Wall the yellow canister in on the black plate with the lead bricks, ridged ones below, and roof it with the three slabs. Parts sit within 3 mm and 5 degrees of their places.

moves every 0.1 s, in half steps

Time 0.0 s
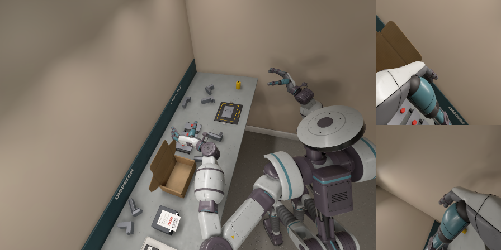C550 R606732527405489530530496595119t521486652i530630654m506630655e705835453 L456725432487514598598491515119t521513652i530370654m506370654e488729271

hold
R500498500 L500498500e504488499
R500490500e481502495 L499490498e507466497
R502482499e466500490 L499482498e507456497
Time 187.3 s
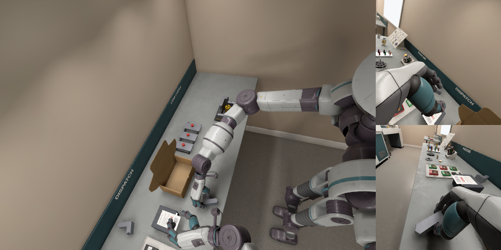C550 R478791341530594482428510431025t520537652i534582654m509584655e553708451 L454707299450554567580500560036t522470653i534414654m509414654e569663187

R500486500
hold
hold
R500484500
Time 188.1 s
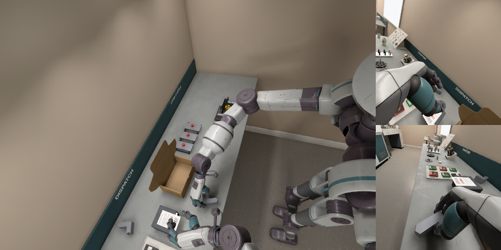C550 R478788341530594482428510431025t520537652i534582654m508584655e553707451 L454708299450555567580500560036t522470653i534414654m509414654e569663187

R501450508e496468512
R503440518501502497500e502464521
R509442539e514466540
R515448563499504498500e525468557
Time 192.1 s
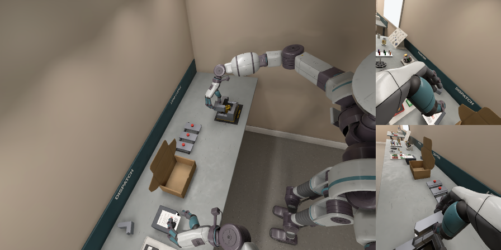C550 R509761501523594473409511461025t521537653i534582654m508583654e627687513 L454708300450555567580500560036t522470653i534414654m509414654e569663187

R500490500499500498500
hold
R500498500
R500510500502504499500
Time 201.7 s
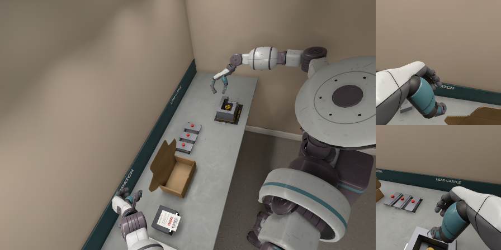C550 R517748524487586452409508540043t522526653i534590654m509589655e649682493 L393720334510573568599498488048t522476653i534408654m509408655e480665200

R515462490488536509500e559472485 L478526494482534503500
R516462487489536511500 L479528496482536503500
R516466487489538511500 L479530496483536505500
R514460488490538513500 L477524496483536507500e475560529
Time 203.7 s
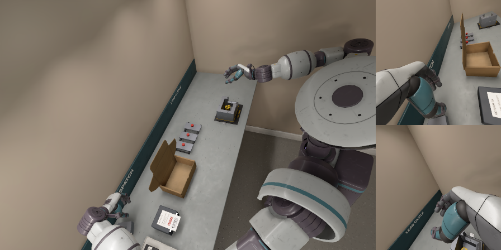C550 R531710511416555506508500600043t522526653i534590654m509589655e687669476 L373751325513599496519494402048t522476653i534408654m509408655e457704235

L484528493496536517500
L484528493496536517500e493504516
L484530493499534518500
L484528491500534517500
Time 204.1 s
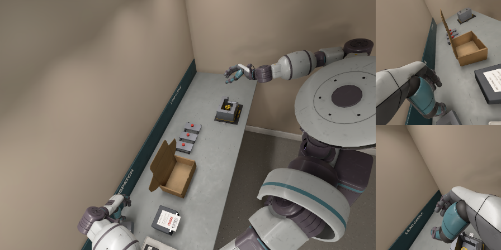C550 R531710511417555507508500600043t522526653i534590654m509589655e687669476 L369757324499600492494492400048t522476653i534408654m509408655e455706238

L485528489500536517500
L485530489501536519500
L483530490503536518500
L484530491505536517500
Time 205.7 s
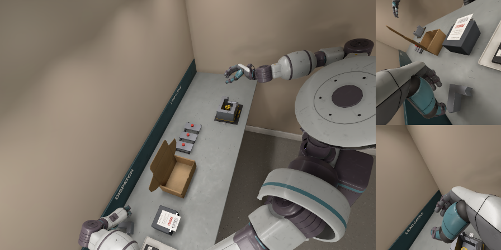C550 R531710511417555507508500600043t522526653i534590654m509589655e687669476 L357775318468594514436490424048t522476653i534408654m509408655e454713248

hold
hold
L515506490
L528512478
L530526473501500502500e523498454
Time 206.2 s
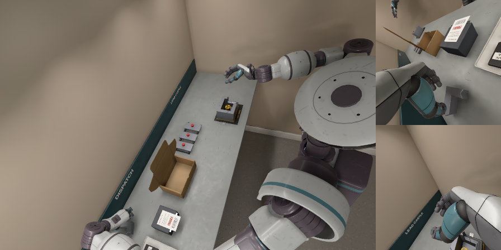C550 R531710511417555507508500600043t522526653i534590654m509589655e687669476 L361777315468594514436489424048t522476653i534408654m509408655e456714243

L526538479
L516548487
L507552497
L499542503
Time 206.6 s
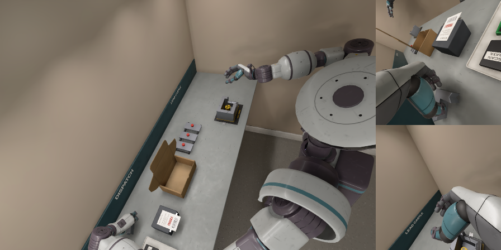C550 R531710511417555507508500600043t522526653i534590654m509589655e687669476 L363787313467593515436489424048t522476653i534408654m509408655e459716240

L499530503
L500516500
hold
hold
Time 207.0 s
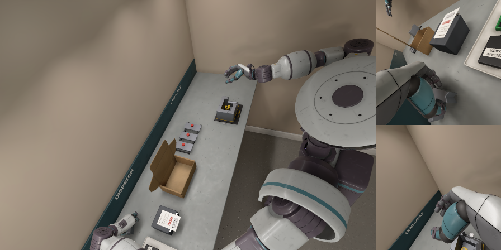C550 R531709511417555507508500600043t522526653i534590654m509589655e687668476 L363790313467593515436489424048t522476653i534408654m509408655e459717241

Lt500497500i500501500m500502500
Lt500494500i500505500m500505500
Lm500505500
Lt500495500i500505500m500505500
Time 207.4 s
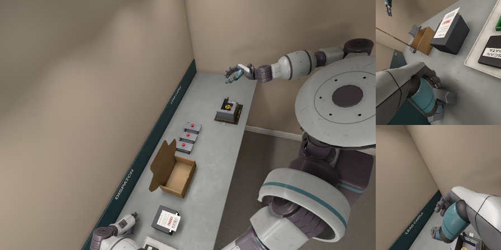C550 R531710511417555507508500600043t522526653i534590654m509589655e687669476 L363790313467593515436489424038t522471653i534412654m509412655e459717241

Lt500496500i500505500m500505500
Lt500496500m500505500
Lt500496500i499500500m500505500
Lt499496500i500499500m500505500
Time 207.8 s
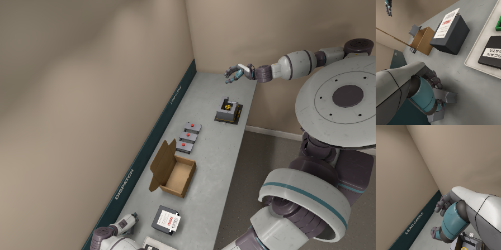C550 R531710511417555507508500600043t522526653i534590654m509589655e687669476 L363790313467593515436489424031t522467653i534414655m509418655e459717241

Lt499500500i500501500m500501500
Lt501488497i499508499m499506498
Lt502478493i498514497m499510495
Lt502477493m499511495
Lt502476492i498514496m500512495
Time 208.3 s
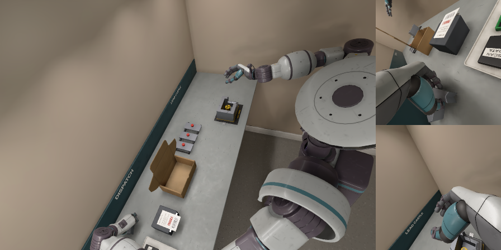C550 R531710511417555507508500600043t522526653i534590654m509589655e687669476 L363790313467593515436489424026t522464653i534416655m508420654e459717242

hold
L500498500t502476493i498515496
L502496499
L502494499t502475492m499512496
Lt502473491i498516496m499513495
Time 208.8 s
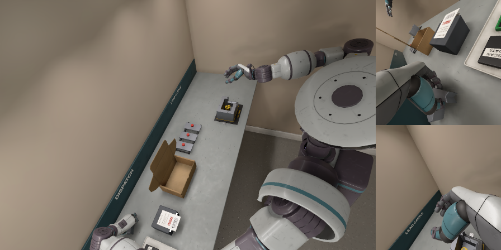C550 R531710511417555507508500600043t522526653i534590654m509589655e687669476 L363790313468593515435490424025t522464653i534417655m508420654e459717241

L500492500t503469489i498518495m499515494
L501490502t503468488
L503488501
L503484501
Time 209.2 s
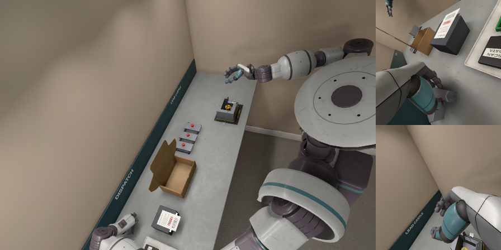C550 R531709511417555507508500600043t522526653i534590654m509589655e687669476 L363789313468594515436490424024t523463653i535417655m508421654e459717241

L502482499
hold
hold
Lt500470489i496519494
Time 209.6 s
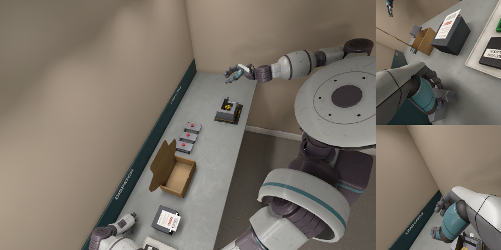C550 R531709511417555507508500600043t522526653i534590654m509589655e687668476 L363788313468593515436490424023t524463653i535417655m508421654e459717241

hold
L502488499
L504478499
L504464499
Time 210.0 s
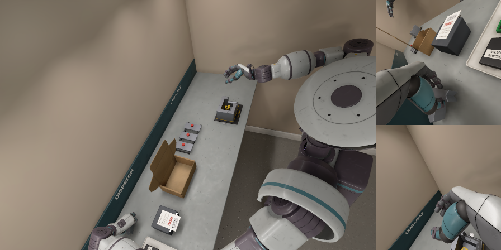C550 R530709511417555507508500600043t522526653i534590654m509589655e687668476 L363787313468594515436490424024t524463653i534417655m508421654e459717241

L506438500
L505426502
L505416507t499470489
L508412514e492468486
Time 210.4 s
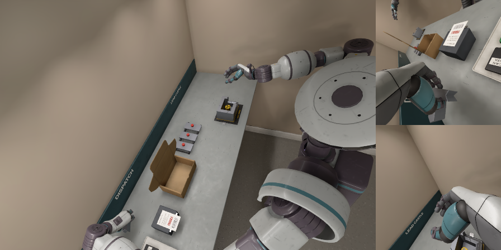C550 R531709511417555507508500600043t522526653i534590654m509589655e687668476 L363773314468593515436490424024t524463653i534417655m508421654e459712238

L509400527e491466488
L513396542501498502500e488470498
L518402562e486478512
L522410577e482484525
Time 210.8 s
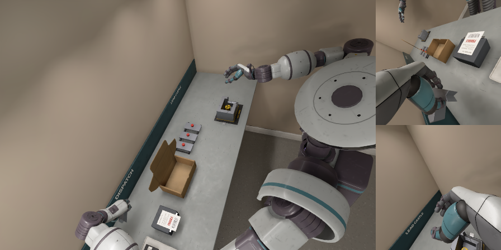C550 R531709511417555507508500600043t522526653i534590654m509589655e687668476 L366754324467593515436490424024t523463653i534417655m508421654e456707238

L528428590t498470489e480494536
L528442601e479500543
L528454607501498502500e478504552
L531464608e478506558
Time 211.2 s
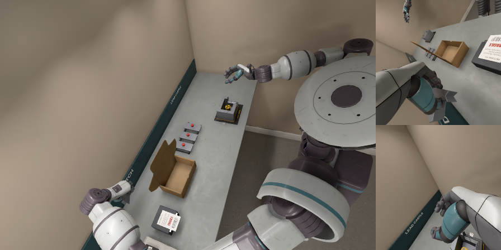C550 R531710511417555507508500600043t522526653i534590654m509589655e687669476 L370745345467593514437490423024t523463653i534417655m508421654e452707247

L531466608e480506562
L532466608e480504564
L537472608e481506566
L541470608499500503500e483504565
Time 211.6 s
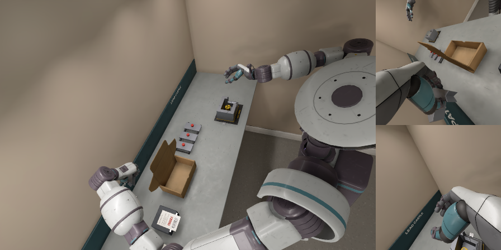C550 R531710511417555507508500600043t522526653i534590654m509589655e687669476 L376740368467593514437490423024t523463653i534417655m508421654e447708261

L546468604e486502562
L550466603501498502500e488502561
L553466599e492500559
L560468596e492500559
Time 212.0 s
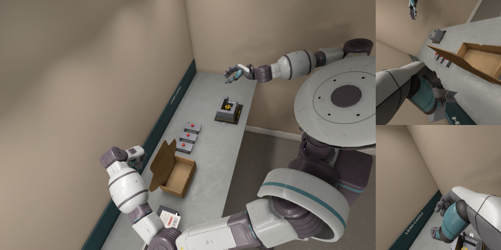C550 R531710511417555507508500600043t522526653i534590654m509589655e687669476 L386735389467594513438489422024t523463653i534417655m508421654e445709274

L564468595t497470489m501514494e495500558
L567468592e495500558
R502498499 L573468589501498502500e497500557
L577468585e498500555
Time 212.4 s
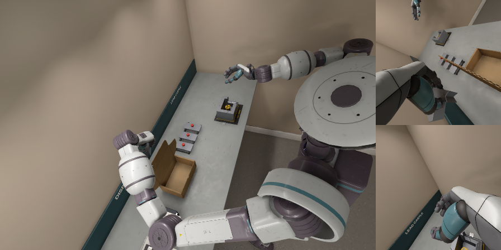C550 R530710511417555507508500600043t522526653i534590654m509589655e687669476 L399730409467593513439489422024t522463653i534417655m509420654e443710287

L582468581e500498554
L584470576e500498554
L588468575e503498555
L589470572e503498557
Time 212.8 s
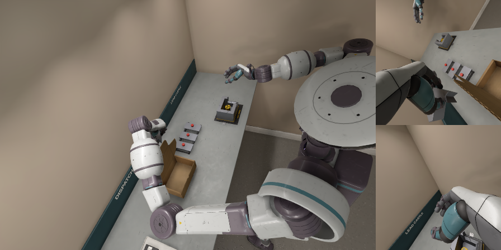C550 R530710511417555507508500600043t522526653i534590654m509589655e687669476 L416726426467593513439489422024t522463653i534417655m509420654e443710299

L591470571e506496558
L590476569501498502500e509498559
L591488571e511502560
L590504567e515508559
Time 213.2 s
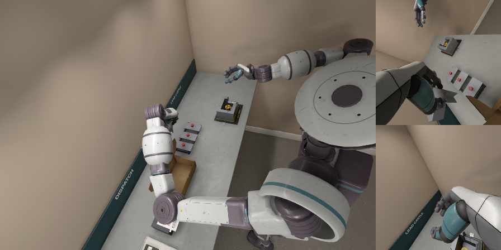C550 R531709511417555507508500600043t522526653i534590654m509589655e687669476 L432723439466593513440489421024t522463653i534417655m509420654e445710311

L583534562e520522550
L568556552e522532539
L552576537e522540523
L535582523501498502500e521542509
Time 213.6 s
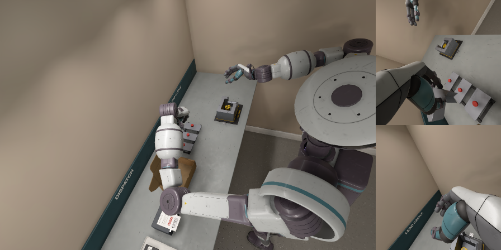C550 R531710511417555507508500600043t522526653i534590654m509589655e687669476 L447738452467593513440489421024t522463653i534417655m509420654e450717320

L520576511e519538499
L510566504e516532496
L506552500e512524493
L506540498e509518494
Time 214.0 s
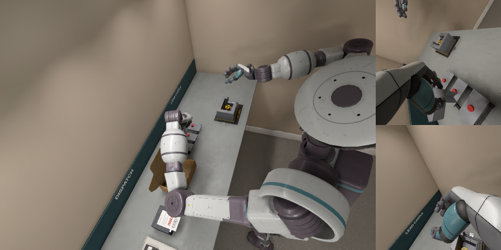C550 R531710511417555507508500600043t522526653i534590654m509589655e687669476 L448753453466593513441489420024t522463653i534417655m509420654e453724319

L504516499e503508497
hold
hold
hold
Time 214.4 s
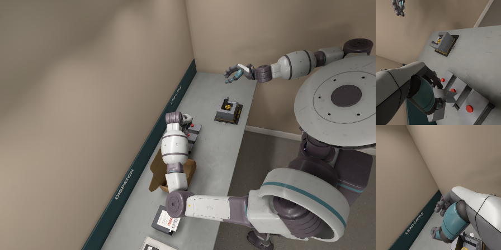C550 R531709511417555507508500600043t522526653i534590654m509589655e687669476 L448755453466593513441490420024t522463653i534417655m509420654e454726319

hold
hold
L505490496
hold
hold
